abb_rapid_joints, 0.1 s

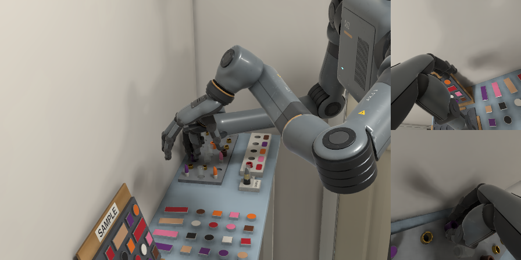R joints 0 16 -12 93 -20 -83 81, 501 -371 25, 0 0 -100, 40 -91 -1, 15, tips 17 29 124, 25 61 125, 6 61 125, -13 40 66. L joints 49 54 -58 131 34 -90 79, 514 75 274, 0 0 -100, -100 0 0, 96, tips 17 13 122, 29 -106 123, 6 -107 125, -18 -107 121. Torso joints 823. Base. Camera 552 1168 821, -4 -91 -42, -100 6 -4
T_ROB_R: MoveAbsJ [0.0,16.3,-11.9,92.9,-20.3,-82.7,80.8], vmax, fine, tool0;
T_ROB_R: g_MoveTo 14.8;
T_ROB_R: Set_thumb [16.9,29.3,123.7];
T_ROB_R: Set_index [24.7,60.5,125.0];
T_ROB_R: Set_middle [5.6,60.7,124.7];
T_ROB_R: Set_ring [-13.1,40.2,66.3];
T_ROB_L: MoveAbsJ [48.7,54.1,-57.8,131.4,33.7,-89.8,79.1], vmax, fine, tool0;
T_ROB_L: g_MoveTo 96.0;
T_ROB_L: Set_thumb [16.9,12.6,122.0];
T_ROB_L: Set_index [29.1,-106.0,123.5];
T_ROB_L: Set_middle [5.6,-106.9,124.6];
T_ROB_L: Set_ring [-18.0,-107.0,121.0];
Set_torso [822.9];
Set_base [0.0,0.0,0.0];

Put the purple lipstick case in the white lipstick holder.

T_ROB_R: MoveAbsJ [-0.2,16.3,-11.2,95.8,-20.0,-85.0,79.3], vmax, fine, tool0;
T_ROB_R: g_MoveTo 0.0;
T_ROB_R: Set_thumb [17.9,43.0,119.7];
T_ROB_R: Set_index [24.2,54.5,122.6];
T_ROB_R: Set_middle [5.6,56.1,122.2];
T_ROB_R: Set_ring [-13.1,40.2,63.3];
